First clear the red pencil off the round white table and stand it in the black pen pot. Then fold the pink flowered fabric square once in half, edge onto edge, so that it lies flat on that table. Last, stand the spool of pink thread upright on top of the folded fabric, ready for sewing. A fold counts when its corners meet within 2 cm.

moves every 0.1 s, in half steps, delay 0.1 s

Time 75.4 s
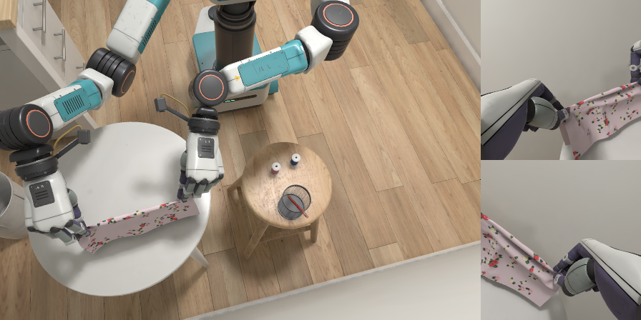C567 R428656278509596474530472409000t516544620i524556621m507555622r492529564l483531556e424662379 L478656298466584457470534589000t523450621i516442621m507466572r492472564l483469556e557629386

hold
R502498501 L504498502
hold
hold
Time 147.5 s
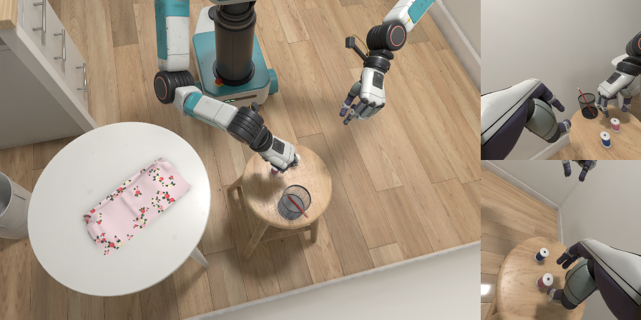C567 R537711341500600500598500480048t515516622i524579623m506579623r491531578l481532570e458695394 L579679361460585466494534594005t515469622i516436623m507464587r492468579l482468570e644628465

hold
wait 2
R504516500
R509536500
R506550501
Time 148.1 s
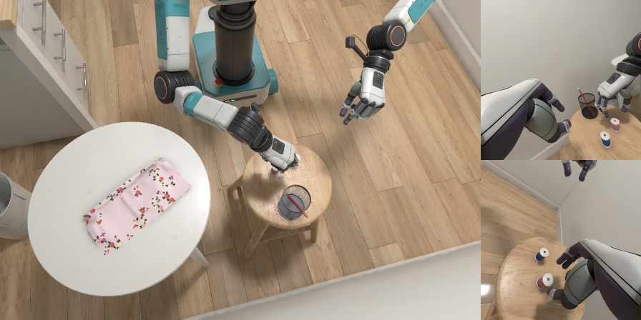C567 R537712341500600500598500480048t515516622i524579623m506579623r491531578l481532570e458695394 L579679361460585466494535594005t515469622i516436623m507464587r492468579l482468570e644628465

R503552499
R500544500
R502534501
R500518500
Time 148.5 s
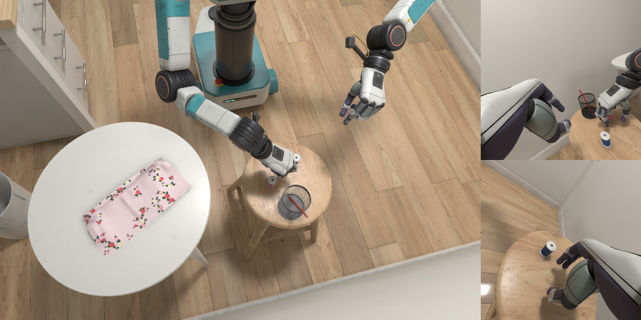C567 R538723341500600500598500480048t515516622i524579623m506579623r491531578l481532570e458697397 L579679361460585466494534594005t515469622i516436623m507464587r492468579l482468570e644628464

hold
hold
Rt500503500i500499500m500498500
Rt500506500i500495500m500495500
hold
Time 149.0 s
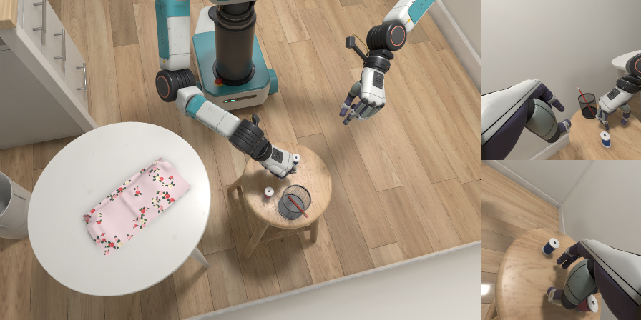C567 R538725341500600500598500480047t515516622i524579623m506579623r491531578l481532570e458698398 L579679361460585466494534594005t515469622i516436623m507464587r492468579l482468570e644628465

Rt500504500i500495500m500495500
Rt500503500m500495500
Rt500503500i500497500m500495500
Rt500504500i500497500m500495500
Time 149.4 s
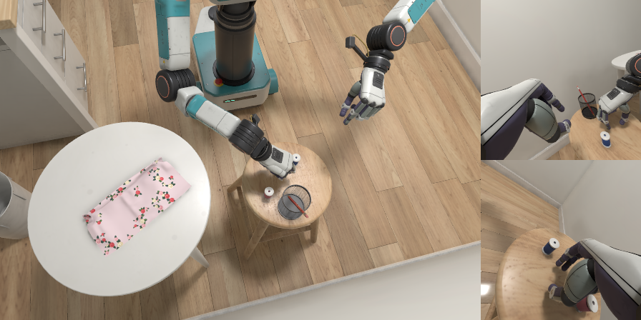C567 R538725341500600500598500480036t515522622i524573623m506572623r491531578l481532570e458698398 L579679361460585466494534594005t515469622i516436623m507464587r492468579l482468570e644628465

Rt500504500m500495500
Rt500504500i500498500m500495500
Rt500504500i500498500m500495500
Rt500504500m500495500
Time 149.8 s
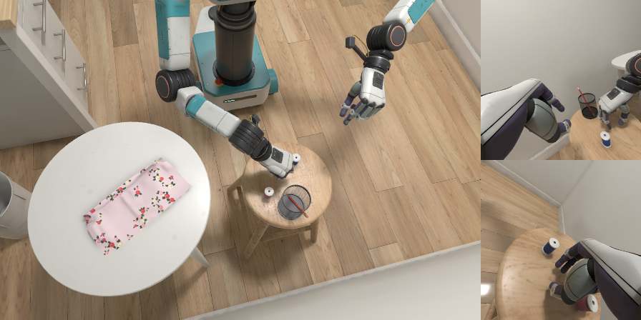C567 R538725341500600500598500480027t515526622i524570623m506566623r491531578l481532570e458698398 L579679360460585466494534594005t515469622i516436623m507464587r492468579l482468570e644628464

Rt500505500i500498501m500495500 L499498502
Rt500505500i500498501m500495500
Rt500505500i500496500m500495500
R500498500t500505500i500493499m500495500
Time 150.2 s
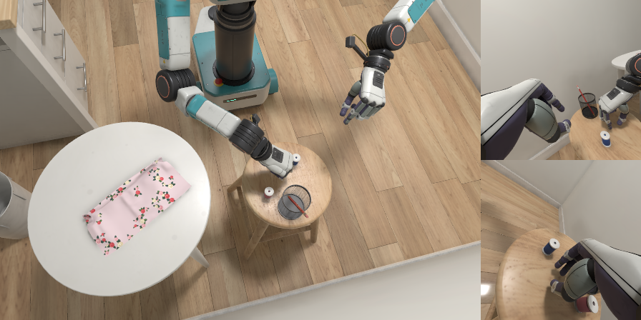C567 R538725341500600500598500480018t515531622i524568623m506560623r491531578l481532570e458698398 L579679361460585466494534594005t515469622i516436623m507464587r492468579l482468570e644628465

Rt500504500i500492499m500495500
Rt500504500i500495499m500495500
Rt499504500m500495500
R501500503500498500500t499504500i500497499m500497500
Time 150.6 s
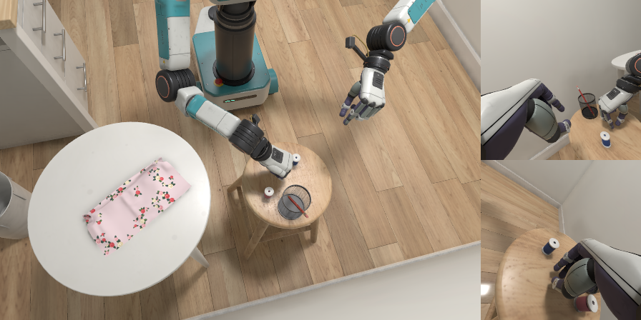C567 R538725341500600500598500479006t516536622i524560622m506554623r491531578l481532570e458698398 L579679360460585466494534594005t515469622i516436623m507464587r492468579l482468570e644628464

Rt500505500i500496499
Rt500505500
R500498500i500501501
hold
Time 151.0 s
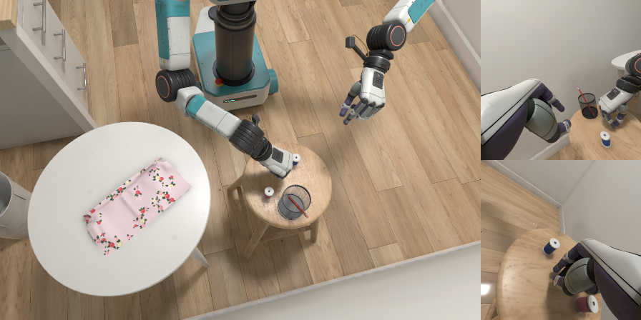C567 R538725341500600500598500480000t515541622i524556621m506551623r491531578l481532570e458698398 L579679361460585466494534594005t515469622i516436623m507464587r492468579l482468570e644628465

Ri500501500
Ri500496499
R497496501500502500500t500498499i500497499m500503499
R491488505498508499500t500494500i500502501m500507500
R485480509495516498500t500491500i500507502m500510500e488514521
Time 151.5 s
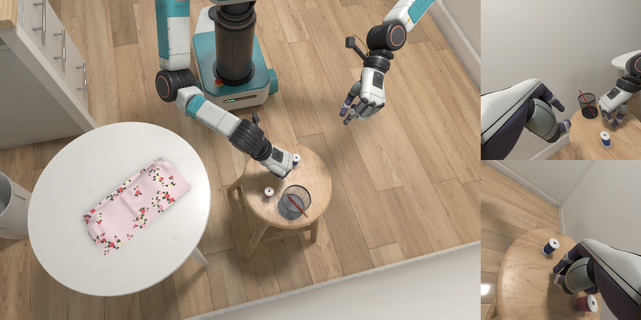C567 R538724341500600500598500479000t515542622i524555621m506553623r491531578l481532570e458698398 L579679361460585466494534594005t515469622i516436623m507464587r492468579l482468570e644628465

R479472508493524497500t500488500i500510502m500511500
R475466506495532498500t500488500i500511501m500511500
R475466502495534498500t500488500i500512501m500511500
R477470498495534496500t500488500i500512500m500512500
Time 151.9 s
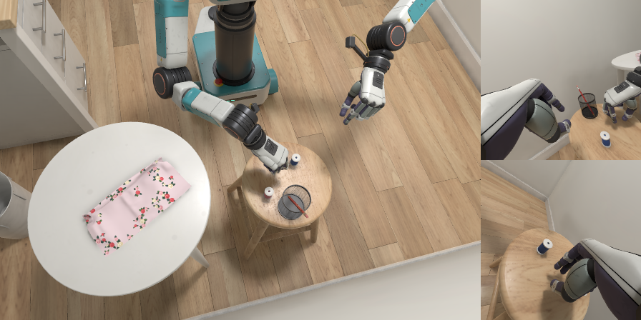C567 R533718342502600495592496460023t515529622i524567623m506566623r491531578l481532570e455701403 L579679361460585466494534594005t515469622i516436623m507464587r492468579l482468570e644628465

R478474495497536497500t500489500i500512500m500511500
R481476494498536499500i500508499
R483476490498534499500i500503500
R486480487499534497500 L500500500
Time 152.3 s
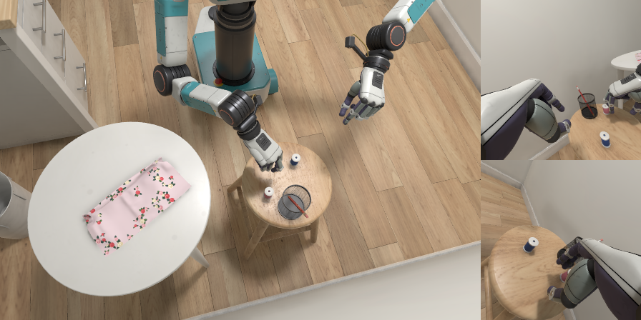C567 R528713341502600492577493437047t515517622i524579623m506579623r491531578l481532570e454703407 L579679361460585466494535594005t515469622i516436623m507464587r492468579l482468570e644628464

R489484486501534498500i500499500 L502500501
R488484484501534498500e511498496
R489486480501534498500e502492486
R489488480501536498500e507492485
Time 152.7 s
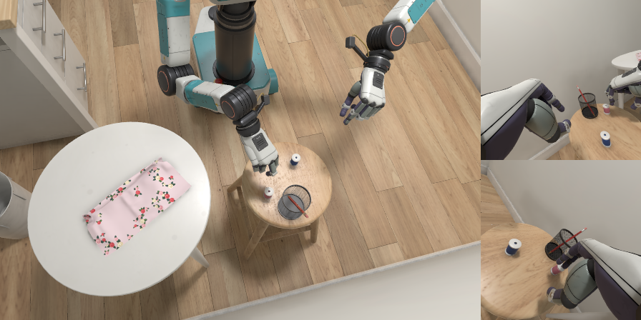C567 R525709337502600492558492419048t515516622i524579623m506579623r491531578l481532570e457704408 L579679361460585466494535594005t515469622i516436623m507464587r492468579l482468570e644628465

R492492479503536499500e508492486
R492492479502534496500e506490481 L498498499
R493494477502534496500e512492483
R495498476504534495500e514490482
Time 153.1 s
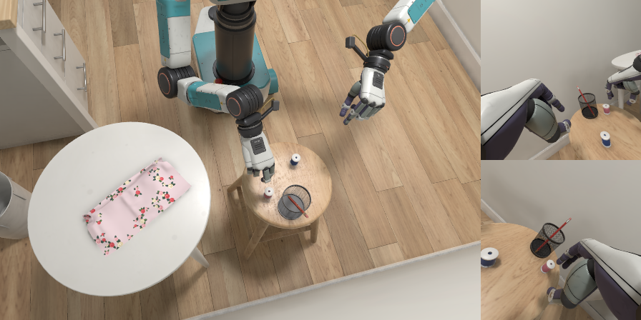C567 R524708332502600493535493406048t515516622i524579623m506579623r491531578l481532570e458702404 L579679361460585466494534594005t515469622i516436623m507464587r492468579l482468570e644628465

R501496474504534495500e512484477
R502500472502534495500e510482474
R506506472503534493500e510484474
R510510474504534491500e511484474
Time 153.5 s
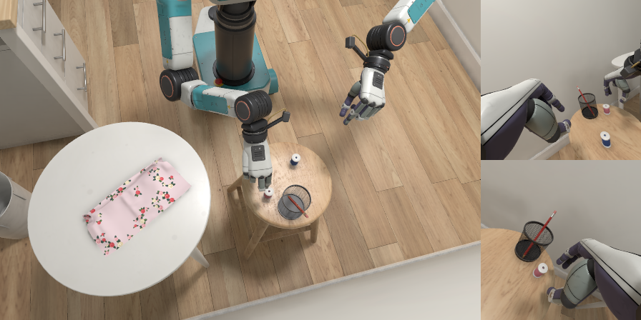C567 R524708327505600495509495401048t515516622i524579623m506579623r491531578l481532570e461699400 L579679361460585466494534594005t515469622i516436623m507464587r492468579l482468570e644628464

R516514474505532489500e517484477
R520518474504530486500e517484481
R525520478502524486500e512486483
R524520486501516487500e506490487
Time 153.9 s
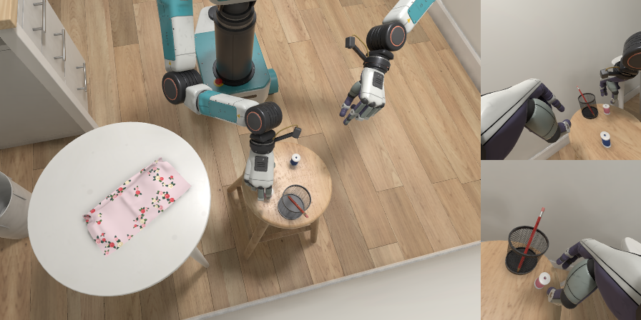C567 R528711321513599497485499401048t515516622i524579623m506579623r491531578l481532570e464696395 L579679361460585466494535594005t515469622i516436623m507464587r492468579l482468570e644628464

R514512493e501494492
hold
hold
hold
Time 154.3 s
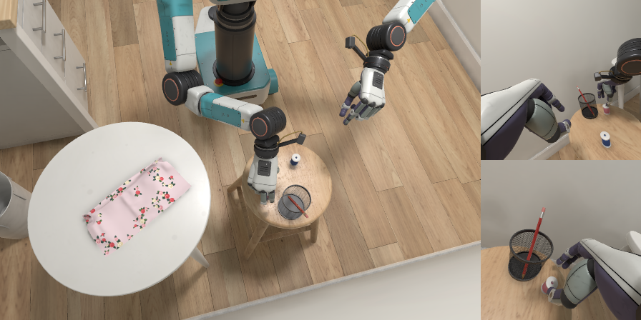C567 R531714319517599496480500402048t515516622i524579623m506579623r491531578l481532570e465694393 L579679361460585466494534594005t515469622i516436623m507464587r492468579l482468570e644628464

R498512504e488498497
R499528506e480496495
R498538504e484502502
R499540502e494508508
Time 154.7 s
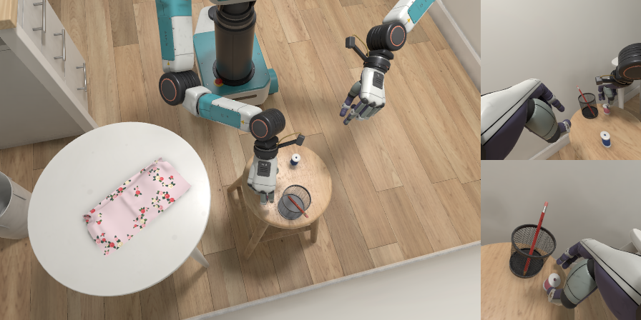C567 R531718320517599496480500402048t515516622i524579623m506579623r491531578l481532570e462694393 L579679361460585466494535594005t515469622i516436623m507464587r492468579l482468570e644628465

R499538502e498508510 L500500500
R498526499 L500498500
R498512499
L498500499
